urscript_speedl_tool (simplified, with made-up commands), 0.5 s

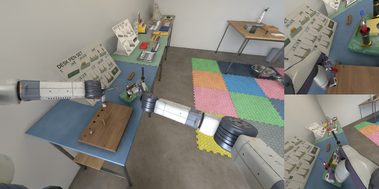R -66 462 539, -77 44 47, 52 0 85, 16, tips 17 25 107, 17 69 107, 6 44 74, -10 41 66, -21 39 59. L -229 520 474, 0 100 0, 33 0 -95, 10, tips 18 -29 107, 18 -65 108, 6 -43 74, -10 -40 66, -22 -39 59. Head 12 44. Camera 1348, 0 69 72, 100 0 0

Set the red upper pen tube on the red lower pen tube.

right: speedl(in_tool([0.000, 0.000, 0.000, 0.00, 0.00, 0.00]), a=5)
right: rq_move(211)
right: set_thumb([0.000, 0.000, 0.000])
right: set_index([0.000, 0.000, 0.000])
right: set_middle([0.000, 0.000, 0.000])
right: set_ring([0.000, 0.000, 0.000])
right: set_little([0.000, 0.000, 0.000])
left: speedl(in_tool([0.000, 0.000, 0.000, 0.00, 0.00, 0.00]), a=5)
left: rq_move(253)
left: set_thumb([0.000, 0.000, 0.000])
left: set_index([0.000, 0.010, 0.000])
left: set_middle([0.000, 0.000, 0.000])
left: set_ring([0.000, 0.000, 0.000])
left: set_little([0.000, 0.000, 0.000])
set_head([0.00, 0.00])
